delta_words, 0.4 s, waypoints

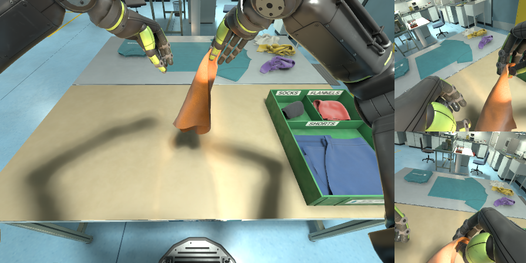R 37 200 419, -44 88 16, 26 -4 97, 0, tips 13 46 121, 21 56 126, 3 56 125, -12 50 122, -27 52 110. L -84 219 413, 37 93 -8, -20 -1 -98, 20, tips 15 -29 124, 21 -64 126, 4 -64 125, -12 -65 122, -27 -67 110. Base. Head 0 50. Camera 1439, 0 77 64, 100 0 0

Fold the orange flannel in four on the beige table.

R right 0t506527485i499479490m501490496r500501500l500500500 L right 0 open 7t500505500i500495500m500495500r500495500l500495500 B500500500
